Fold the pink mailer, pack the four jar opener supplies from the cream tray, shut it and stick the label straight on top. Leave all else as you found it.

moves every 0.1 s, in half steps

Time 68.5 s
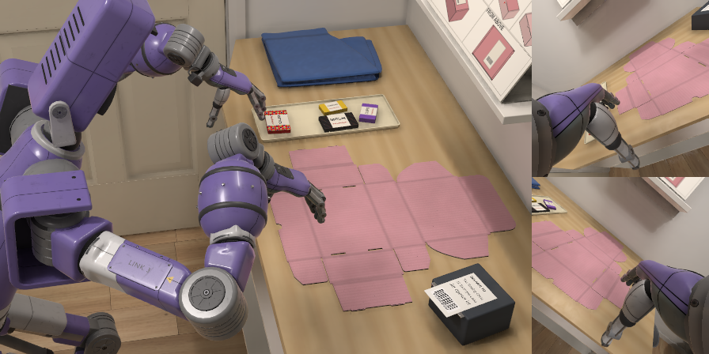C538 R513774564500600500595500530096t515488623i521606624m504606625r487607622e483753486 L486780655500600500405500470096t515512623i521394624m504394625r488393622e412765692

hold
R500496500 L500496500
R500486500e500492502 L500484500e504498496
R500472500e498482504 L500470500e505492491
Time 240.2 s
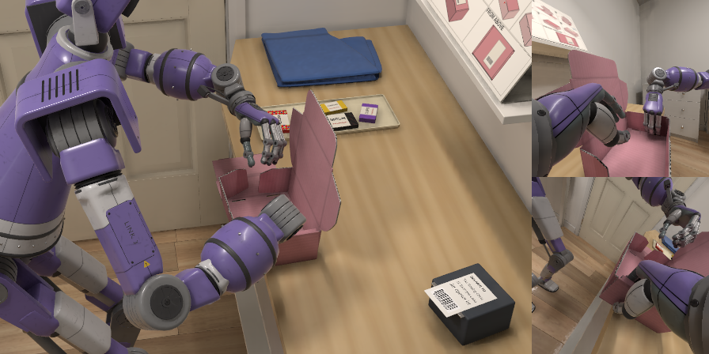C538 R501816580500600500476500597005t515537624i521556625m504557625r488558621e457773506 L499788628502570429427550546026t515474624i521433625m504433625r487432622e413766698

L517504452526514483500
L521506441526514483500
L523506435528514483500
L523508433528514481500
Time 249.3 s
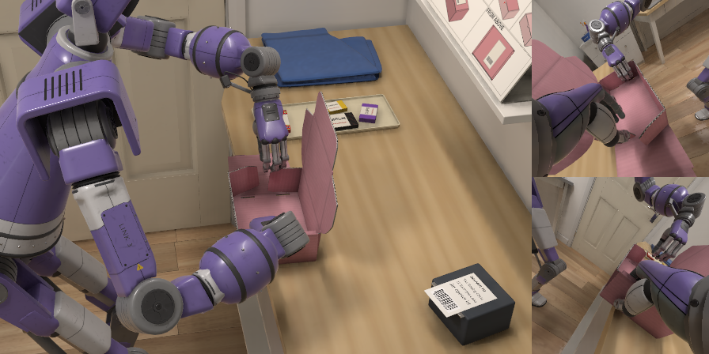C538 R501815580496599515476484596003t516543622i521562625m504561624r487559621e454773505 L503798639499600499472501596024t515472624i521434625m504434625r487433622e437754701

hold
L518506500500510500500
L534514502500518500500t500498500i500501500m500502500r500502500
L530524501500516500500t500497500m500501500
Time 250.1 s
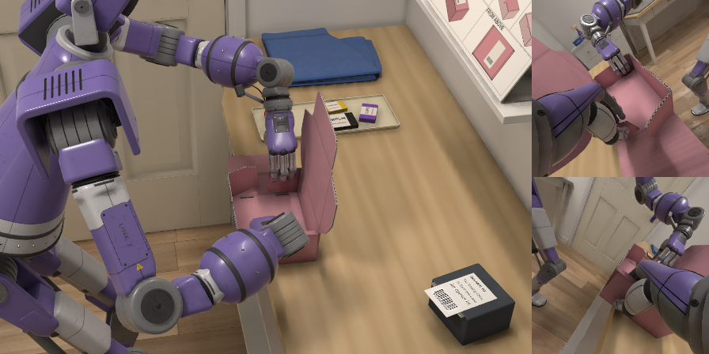C538 R501815580496599515476484596003t516543622i523561625m504561623r487559621e454773505 L508806639499600499482501598015t515466623i521436624m504437625r487436622e442756697

L500522498t500500502i500502501m500504501r500505500
Li500502501m500504501r500505500
L500502498t500496500i500505500m500506500r500505500
Lt500494500i500506500m500506500r500506500
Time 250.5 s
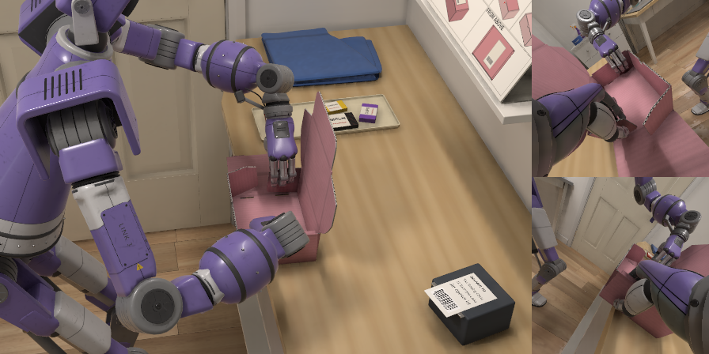C538 R501815580496599515476484596003t516543622i523561625m504561623r487559621e454773505 L508809639499600499482501598010t515465625i521439626m504442626r487442622e442757696

Lt500494500i500506500m500506500r500506500
Lt500495500i500506500m500506500r500505500
Lt500499499i500506499m500502499r500501499
Rt499527486i497478490r501494498 Lt501491497i500504498m500503498r501503499
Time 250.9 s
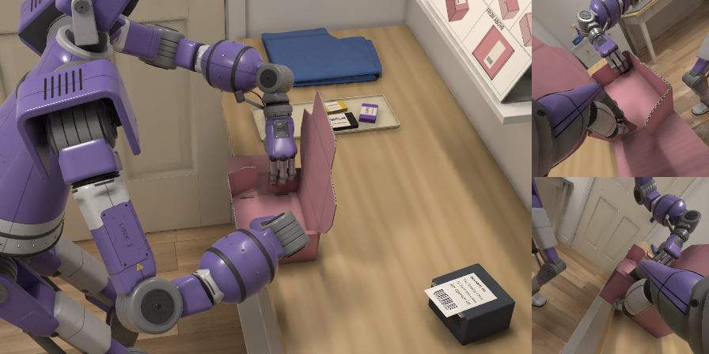C538 R501815580496599515476484596003t516543622i523561625m504561623r487559621e454773505 L508809639499600499482501598001t515463625i521447626m504447627r487446622e442757696

Lt502480492i500507496m501506496r501504498
Lt503471487i499512494m501509495
Lt503471487i499514494r501505498
L502500500m500510495
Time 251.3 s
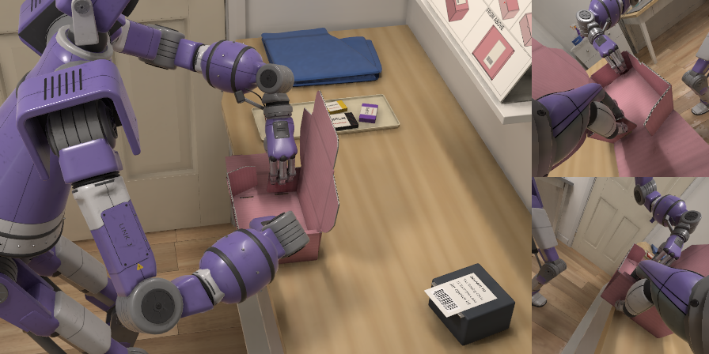C538 R501815580496599515476484596003t513543622i516561624m504561623r487560621e454773505 L508809639499600499482501598000t515459624i521447625m504447626r487447622e442757696

hold
R500500500500500500500 Li498515493
hold
Rt503527486i504477490m501493497
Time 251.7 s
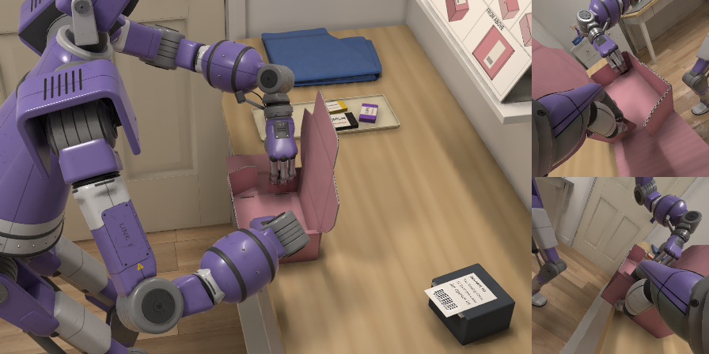C538 R501815580496599515476484596003t513543622i516561624m504561623r487559621e455773505 L509809639499600499482501598000t515459624i518447625m503447626r488447622e443757696

R500500498
R500500498500498500500 L498498502
R502500496500496500500i499479490 L494498503500496500500
R502500496500494500500 L490500503500492500500
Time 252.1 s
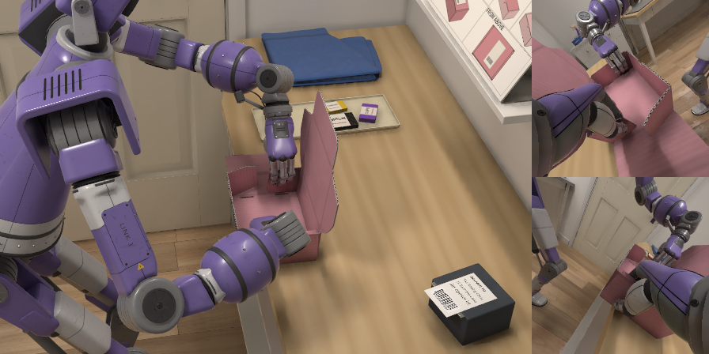C538 R501815580496599515475484595003t515542623i522561625m505561623r488559621e455773505 L508809639498600499482501598000t515459624i518447625m503447626r488447622e442757696

R502500496500492500500 L490500501502492500500
R502500498 L490502503502494496500
L490506501501496492500
R500500500500498500500 L490508501503496488500
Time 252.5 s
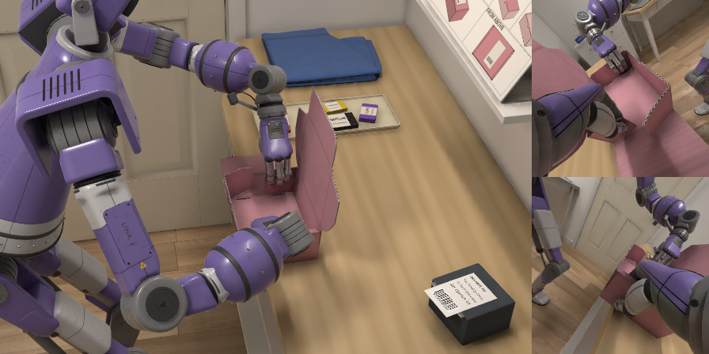C538 R502815579495599515472484595003t515542623i521561624m505561623r488559621e456773506 L506809639501600499478501598000t514459624i518447625m503447626r488447622e439758698

L490510501504498485500
L490512501503500488500
L492510501503500488500
L494508501
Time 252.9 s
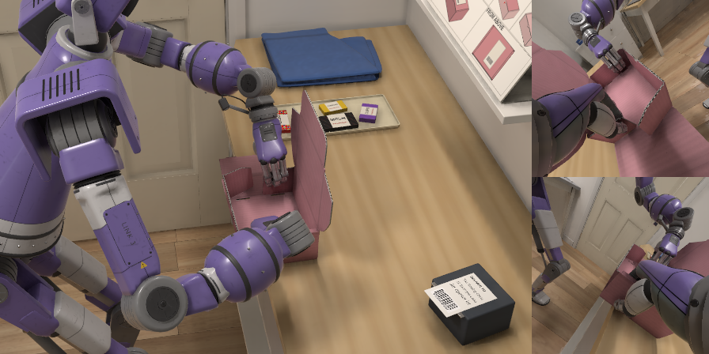C538 R502815579495599515471484594003t515542623i521561624m505561623r488559621e456773506 L505810638511599501478501598000t514459624i518447625m503447626r488447622e434758700

L496508500502498496500
hold
L498504502500500500500
Rt501526487
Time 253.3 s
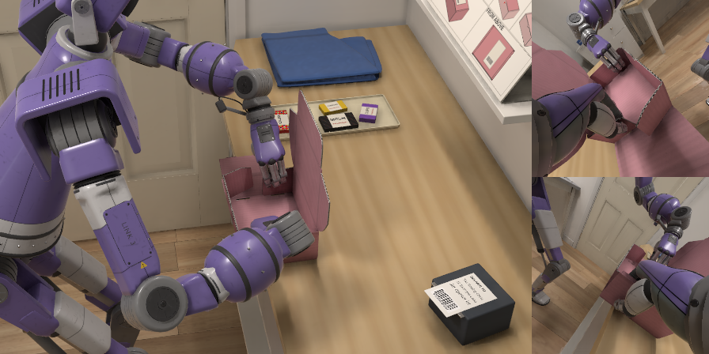C538 R501815579495599515471484594003t515542623i521561624m505561623r488559621e456773506 L505811638513599502478501597000t514459624i518447625m503447626r488447622e433758700

hold
Lt503477490i502514494m502509496r500504498
Lt501490497i501505498m501504498r500502499
L498502502t500501500i499500500m499500500r500499500
Li499499500m499499500
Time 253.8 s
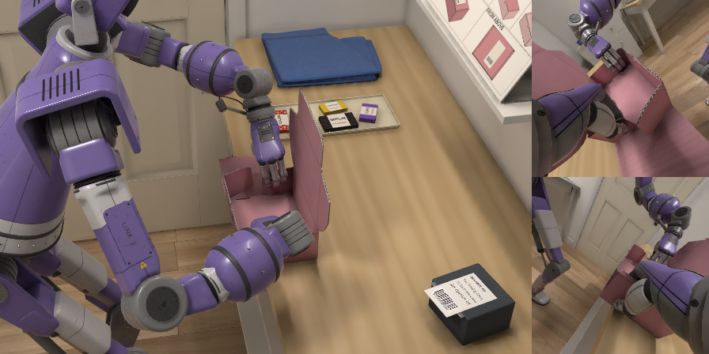C538 R501815579495599515471484594003t515542623i521561624m505560623r488559621e456773506 L505810639513599502478501597000t514461625i518446625m503446626r487445622e433758700

R500500498 L498502502t500501500i499498500m500498500r501498500
L498500502t500501500i499497500m500498500r500498500
L498494502t500500499i499499500m500499500r500499500
L498476502t500506499i500494500m500493499r500493499
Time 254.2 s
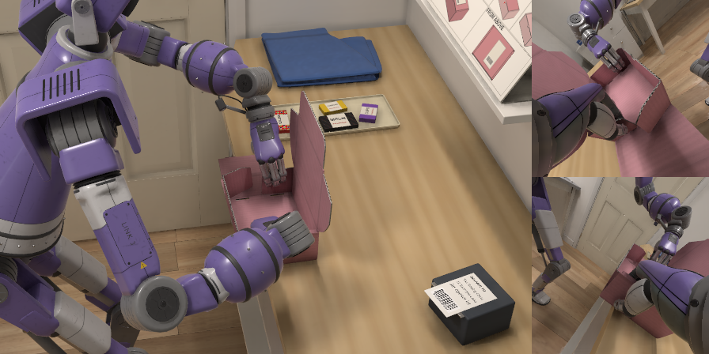C538 R501815579495599515471484594003t515542623i521561624m505560623r488559621e456773506 L504809639513599502478501597004t514462624i517444625m503443626r488443622e433758700

L498456500t501510500i502489500m500489499r500492499
L494446501500498502500i502491500m501491499r500491500
L490448499500496502500i503495500m501496500r500495500
L473466497499490506500t500502500i502499501
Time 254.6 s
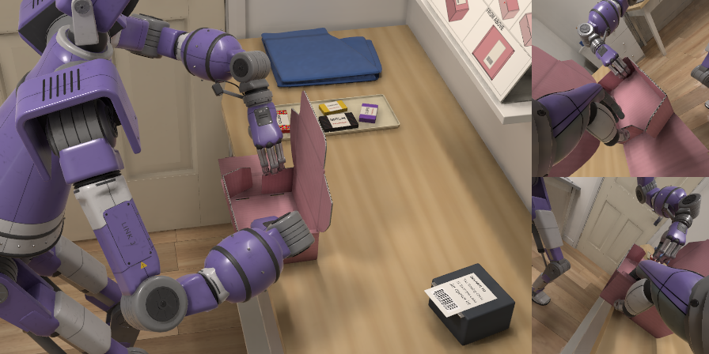C538 R501815579495599515471484594003t515542623i521561624m505560623r488559621e456773506 L502799639512599502475501597023t515472624i520434625m504434625r488433622e433754703

L453482497495482513500
L441494497494476517500t500501500
L437498495494474519500
L457500497497484512500
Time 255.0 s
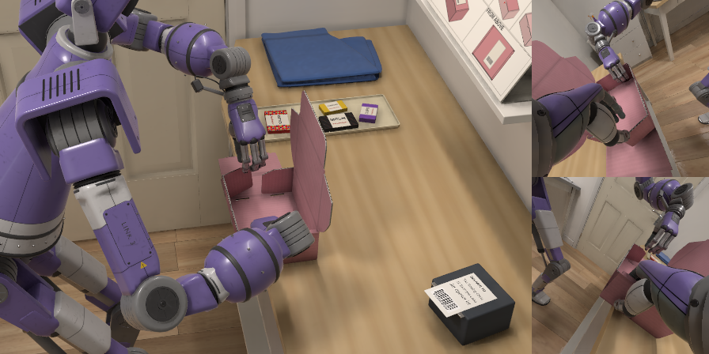C538 R501815579495599515471484594003t515542623i521561624m505560623r488559621e456773506 L490797638500600500459500591024t515472624i521434626m504434625r488433622e426751707

L484502498499494506500
hold
L500500500
L500500500t500498500i500502500m500501500r500502500
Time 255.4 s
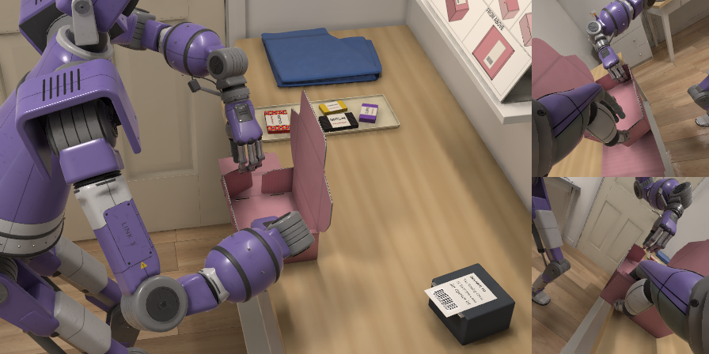C538 R501815579495599515471484594003t515542623i521561624m505560623r488559621e456773506 L489798638499600499458500591024t515472624i521434626m504434625r488433622e424751707

L500514500t500496499i500503499
L498532498t500499500i500501500r500501500
L498540498m500501500
L498540498i500501500m500501500r500502500
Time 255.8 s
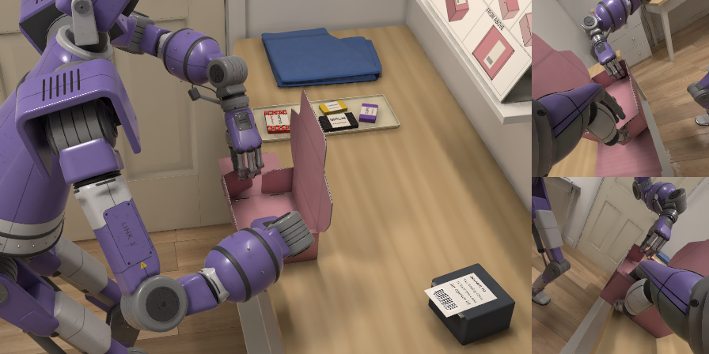C538 R501815579495599515471484594003t515542623i521561624m505560623r488559621e456773506 L489803638498600499458500591021t515471624i521435626m504435625r488435622e424753706

L500534498t500496500i500504500m500505500r500504500
L500526498500502500500t501495499i500504499m500501500r500506500
L500514496500506498500t500499500i500501500m500501500r500501500
L500506496500508500500t500497500i500505500m500505500r500505500
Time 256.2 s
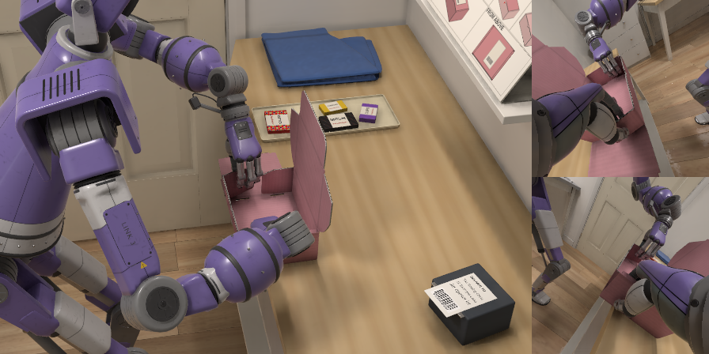C538 R501815579495599515471484594003t515542623i521561624m505560623r488559621e456773506 L488809637499600499461501592015t515468624i521439625m504437625r488439622e423755705

L502500498500508500500i500504500m500505500r500505500
Rt502526486i499479490m500493496r500494497 L502498498500506500500t500496500i500505500m500505500r500505500
Lt500496500i500505500m500505500r500505500
Lt500496500i500505500m500505500r500505500
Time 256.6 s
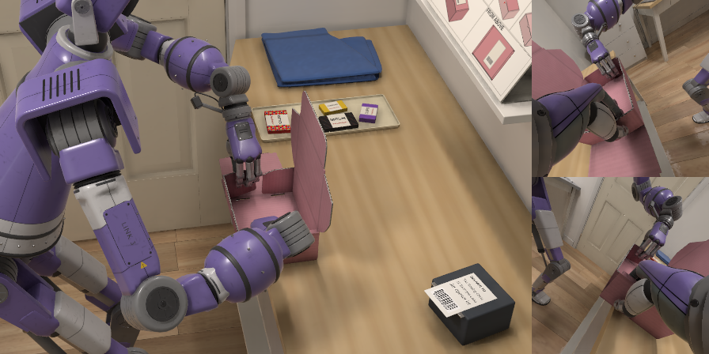C538 R501815579495599515471484594003t515542623i520560624m505560623r487558621e456773506 L489809637499600499464500593005t515464624i521445626m504444625r488445622e425755705

L504502502498500504500t500496500i500505500m500505500
L506504501497500510500t500499500i500502500m500502500r500503500
L508506503497500512500t501489496i500506497m500502498r500504500
L508508503498500514500t502479491i499511494m501504497r500503500
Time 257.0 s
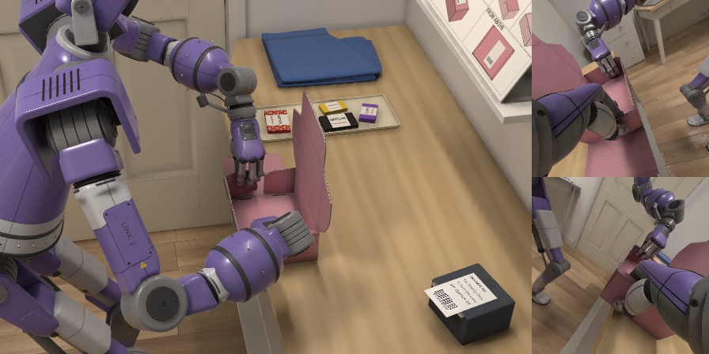C538 R501815579495599515471484594003t515542623i520560624m505560623r487558620e456773506 L490809637492600497464499593000t516462624i521448625m504448625r487450623e427756703

L508508501497500512500t503473487i499514493m501506496r501505498
L506506501497500512500r501506497
L504506500499500508500
Lt502474488i498514494m500505498
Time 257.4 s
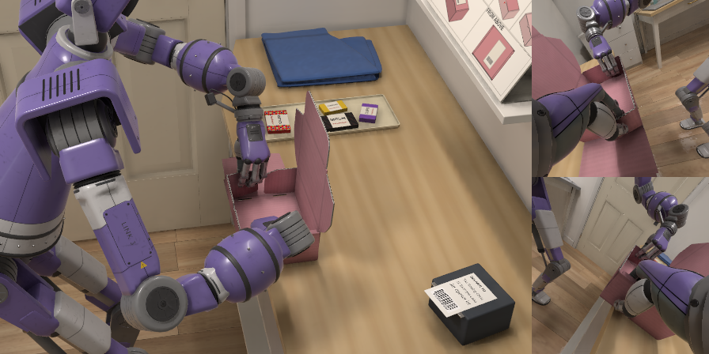C538 R501815579495599515471484594003t515542623i520560624m505560623r487558620e456773506 L490810637485599496465498594000t516461624i522449625m505449624r487450622e430757702

hold
hold
L502506500499500506500
L502508500499500510500t503466481i495519490m500507496r501506497
L502512500499500512500t503464479i495520489
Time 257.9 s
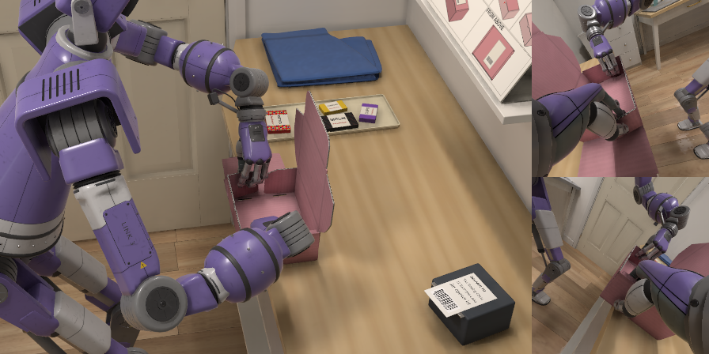C538 R501815579495599515471484594003t515542623i520560624m505560623r487558620e456773506 L491810637481598496465497594000t517461624i523449625m504449624r487451622e432757701

L502512500497500510500t503463479r502507497
L502510500499500508500t504464480
hold
L500508498
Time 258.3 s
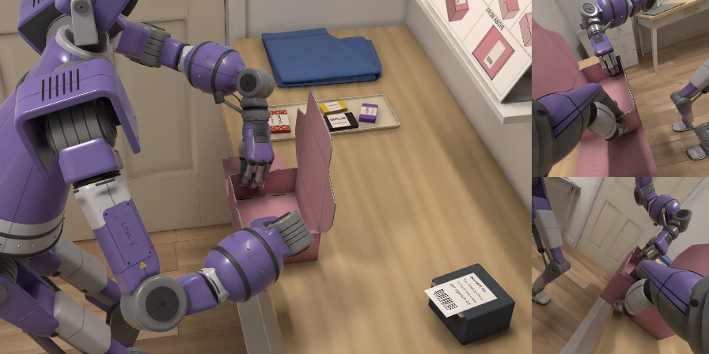C538 R501815579495599515471484594003t515542623i520560624m505560623r487558620e456773506 L491811637476597495465496594000t516461623i520449625m503450623r488451622e434758700

R500500502
Lt503472486i499515492m501505498r500504498
Lt501490497i500505498m500502500r500502499
L498506500t500501500i500499500m500499500r500499500
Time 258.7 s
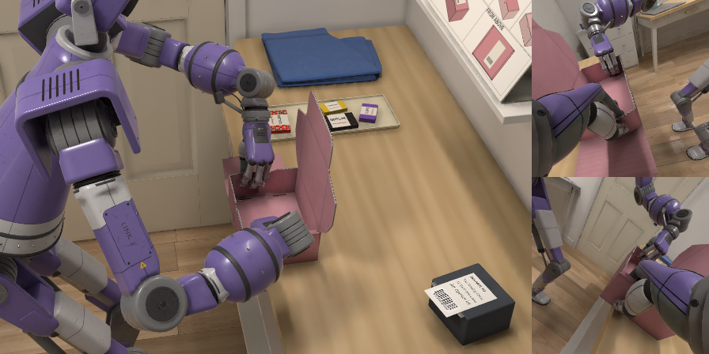C538 R501815579495599515471484594003t515542623i520560624m505560623r487558620e456773506 L491811637476597495465496594000t516463624i521449625m503450624r488451622e434758700

L498504500t500501500
L498502502t500501500i499498500m500498500r500498500
L498500502t500501500i499498500m500497500r500497500
L498492502t500502499i500497500m500497500r500497500
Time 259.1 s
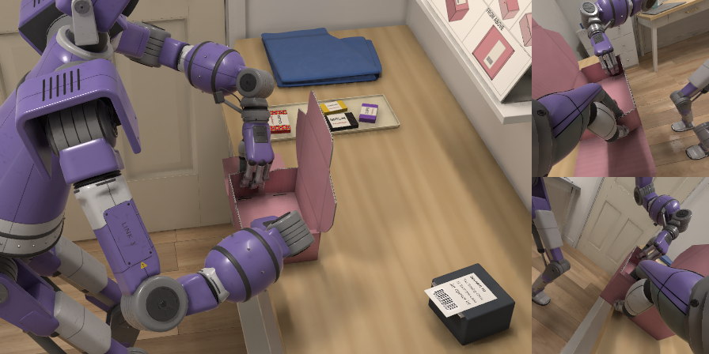C538 R501815579495599515471484594003t515542623i520560624m505560623r487558620e456773506 L491811638476597495465496594003t516465624i520446625m503447624r488448622e433758700

L500470502t499508500i500490501m500490501r501492499
L504450502i501489500m500488501r500487500
L508444501500502496500i500491500r500488500e512476513
L514450502499504494500r499492501
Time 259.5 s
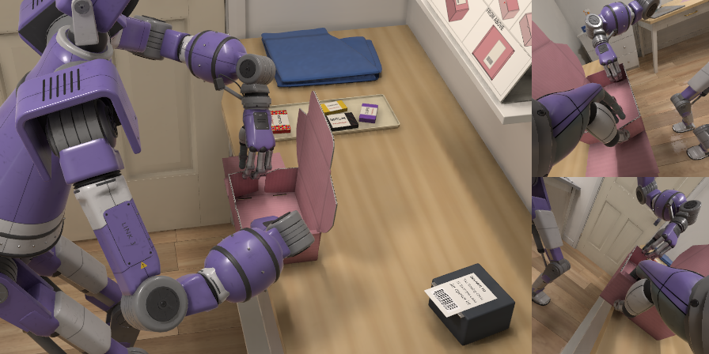C538 R501815579495599515471484594003t515542623i520560624m505560623r487558620e456773506 L492801638478597495466497594022t515472624i521435625m503435625r488435621e435755702

L530468503500508486500
L549486503503514477500
L557496502503516472500
L555498504503516473500
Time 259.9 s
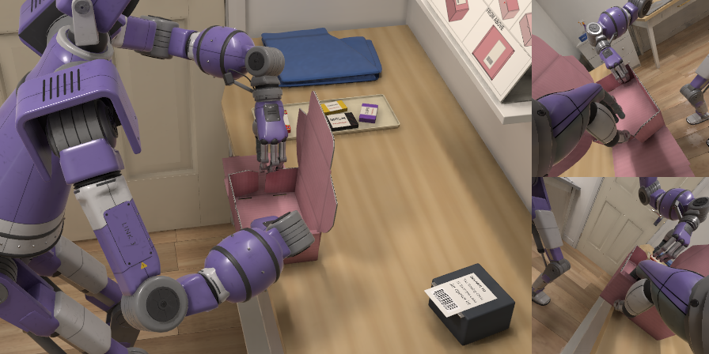C538 R501815579495599515471484594003t515542623i520560624m505560623r487558620e456773506 L503797639494600498475500597023t515472624i520434625m503434625r487433622e439754701

L532500502502510484500
L512500501
hold
hold
L500518500t500498500i501502500m501501500r500502500
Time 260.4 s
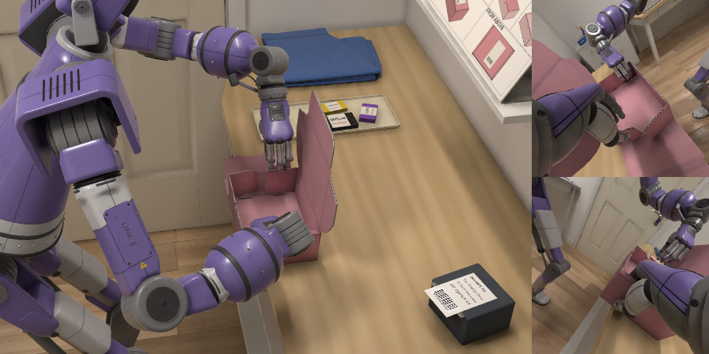C538 R501815579495599515471484594003t515542623i520560624m505560623r487558620e456773506 L506797639498600499478501598023t515472624i520434625m503434625r487433622e441754699

L502536502t500494499i500502500
L502544500t500499500i500501500
L502540500t500495499i500502499r500505500
L502532500t501486496i500508498m500504499
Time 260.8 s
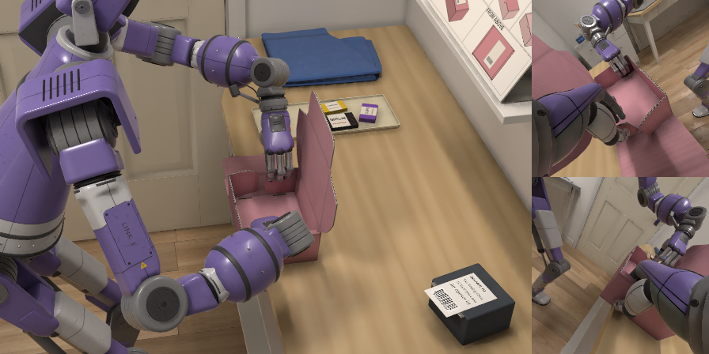C538 R501815579495599515471484594003t515542623i520560624m505560623r487558620e456773506 L506805639498600499478501598018t515469624i521436625m504435625r487436622e440757698

L502524500t500498501i500503501m500504501
L500512498
L500504500t500499500i500501500m500501500
Lt500502501i500501500m500501500
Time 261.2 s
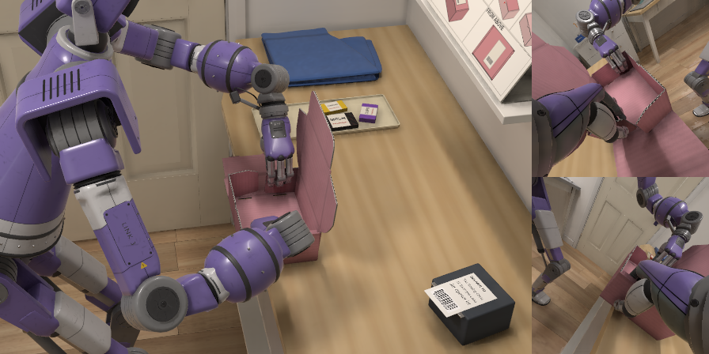C538 R501815579495599515471484594003t515542623i520560624m505560623r487558620e456773506 L507809639498600499478501598009t515463623i521441625m504439625r487440622e440758697

L500500500t500499500i500503500m500503500r500504500
Lt500498501i500503500m500504500r500506500
L500500498t500496500i500505500m500505500r500506500
Lt500496500i500505500m500505500r500506499
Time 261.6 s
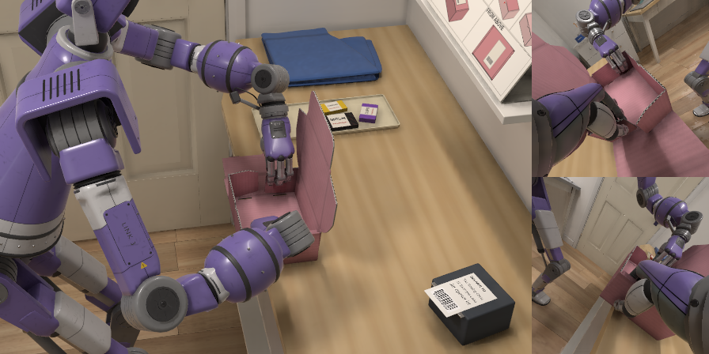C538 R501815579495599515471484594003t515542623i520560624m505560623r487558620e456773506 L507809639498600499478501598004t515463624i521444625m504443625r487445622e440758697

Lt499500500i500505500m500505500r500501499
Lt500501500i500504500m500505500
Lt501487495i500506497m500502498r501503499
Lt503472488i499512493m500504496r501503499
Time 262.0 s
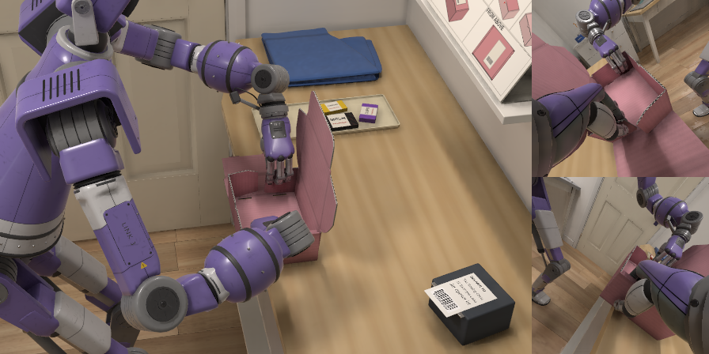C538 R501815579495599515471484594003t515542623i520560624m505560623r487558620e456773506 L507809639498600499478501598000t515463624i521449625m504447626r487446622e440758697

Lt505464482i499516491m500507495r501505498
Lt504468483i498518491
Lt504470484m501509496
hold
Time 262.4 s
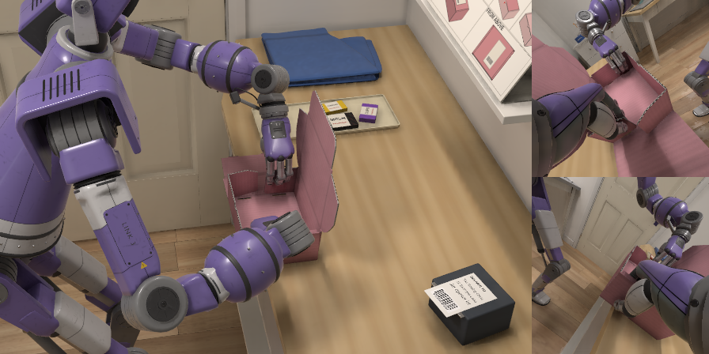C538 R501815579495599515471484594003t515542623i520560624m505560623r487558620e457773506 L507809639498600499478501598000t516459623i522447625m504446625r488446622e440758697

L500500500502500498500m501509495
L498504500501500494500
L494508499503500490500
L492510499502498486500
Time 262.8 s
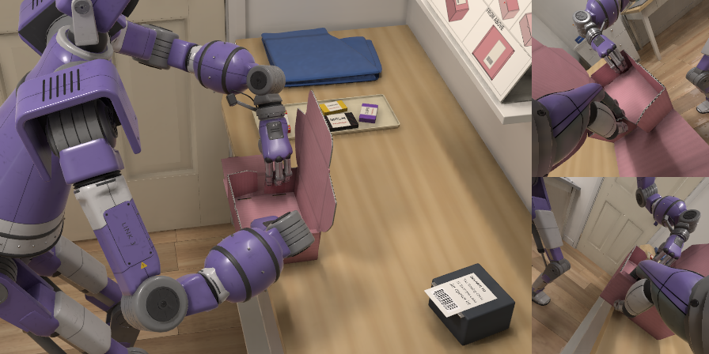C538 R501815579495599515471484594003t515542623i520560624m505560623r487558620e457773506 L506809638504600500478500598000t516459623i522447625m505446625r488446621e439758697

L490512499502500486500
L492512501503500488500
L494512499503500490500
hold
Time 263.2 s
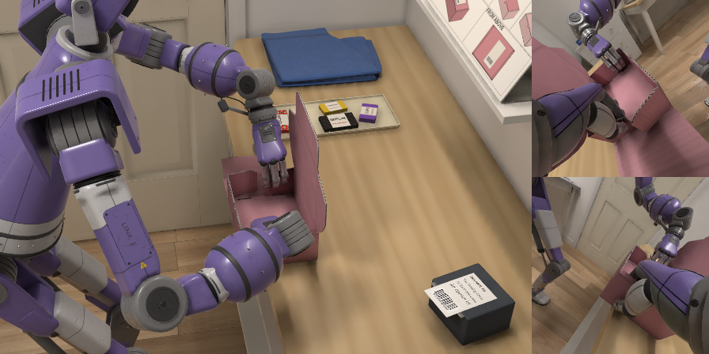C538 R501815579495599515471484594003t515542623i520560624m505560623r487558620e456773506 L505811638513599502478501598000t516459623i522447625m505446624r488446621e434759699

hold
L498508502500500500500
L498506502t501484494i498510496m500504498r500503499
L498504500t500501500i500501500m500501500r500501500
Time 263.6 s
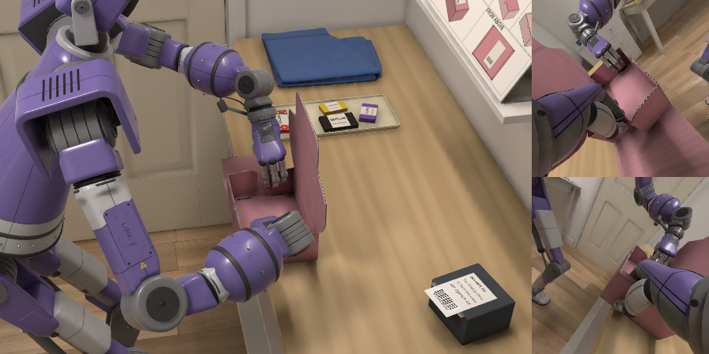C538 R501815579495599515471484594003t515542623i520560624m505560623r487558620e456773506 L505811638513599502479501598000t516459624i522447625m505446625r488446622e434759699

L498502500i500499500m500499500r500499500
L498500502t500501500i500498500m500498500r500498500
L498482502t500501500i500497500m500498500r500497500
L496452500t500502500i500497500m500497500r500497500
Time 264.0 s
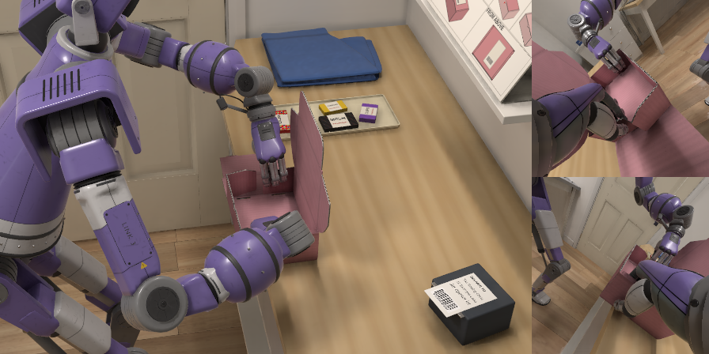C538 R501815579495599515471484594003t515542623i520560624m505560623r487558620e456773506 L505808639513599502478501598003t516462624i522444625m505444625r488443622e434758700

L497432494498498500500t500509500i500492500m500492500r500491500
L502434484494498501500t500511500i500489500m500490500r500491500
L508452465486496504500i499491500m499492500r500492500
L515474440474492505500e520512482
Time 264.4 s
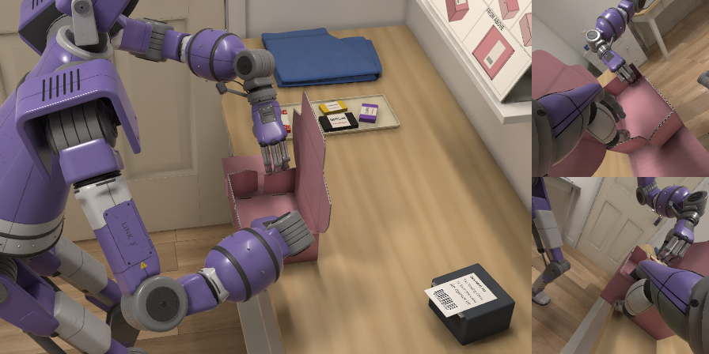C538 R501815579495599515471484594003t515542623i520560624m505560623r487558620e456773506 L506796633512599495476508597024t516473624i522433625m504434625r488433622e436755701

L519492423470490505500
L523498415470490505500
L522500409476492503500t499501500
L521502405482496498500
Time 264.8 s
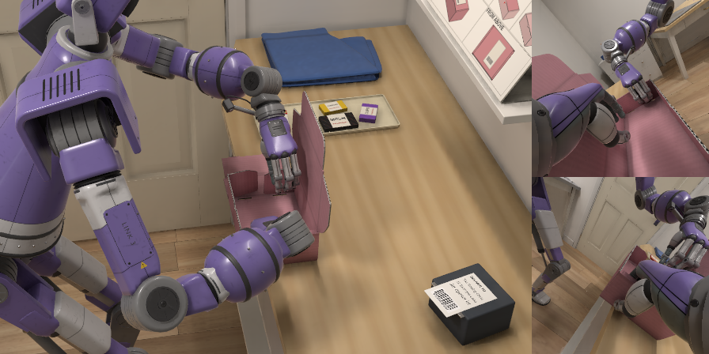C538 R501815579495599515471484594003t515542623i520560624m505560623r487558620e456773506 L510795614510597477469525592026t515474624i521433625m504433625r488432622e441762693

L521504401485498496500
L523506401487498495500
L518510413490498497500
L513518434494498499500
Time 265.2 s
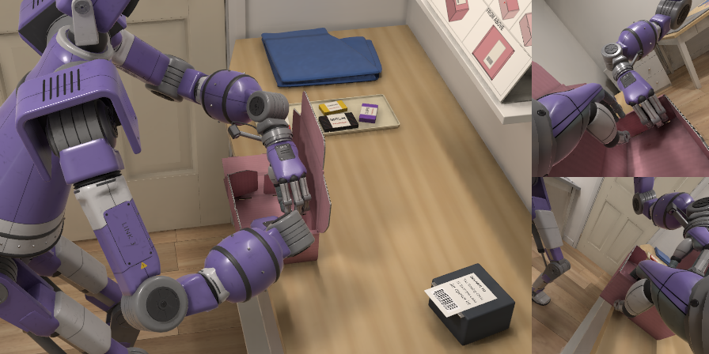C538 R501815579495599515471484594003t515542623i520560624m505560623r487558620e456773506 L515797594512594469469533589026t515474624i521433625m504433625r488432622e448768680

L507524459
L504522483
R500500500496500498500 L500520496500500498500
R498500502485500496500 L498518502
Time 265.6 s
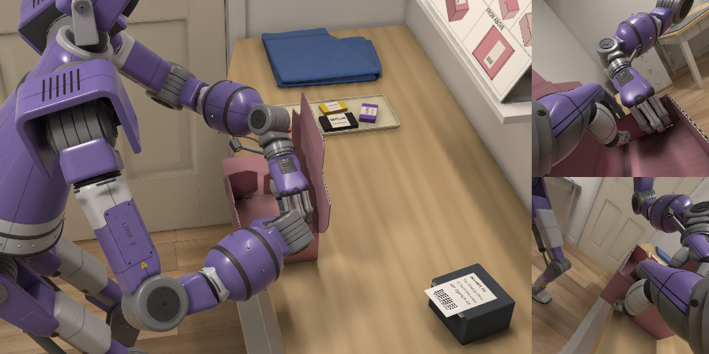C538 R501816579496599512471487595003t515542623i520560624m505560623r487558620e457773506 L516801590513594468469535588026t515474624i521432625m504433625r488432622e449771675

R498500504479500492500 L498522504
R498502504475500493500t501527487m500495498r500496498 L499528506
R498502504475500493500 L499532506
R499504506473500491500 L499534508i499504500
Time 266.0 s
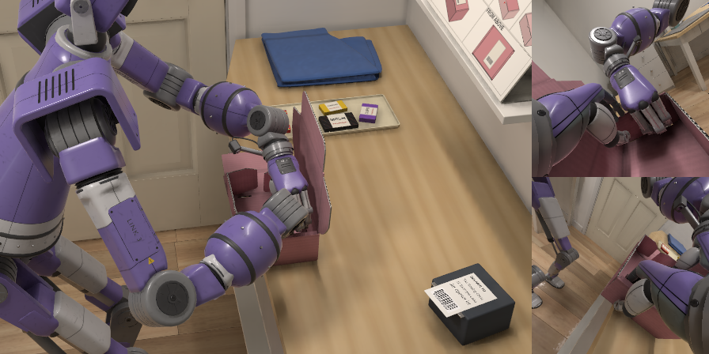C538 R501816579501600496471504596004t515541623i520559623m505559622r487557620e460772507 L515801590514593466469537588028t515474624i522428625m504433625r488432622e448771675

R500504504479500494500t502529485r500498499 L499536506i499506500
Li499509500
R502504500498500500500 Li499510500
Li499513499
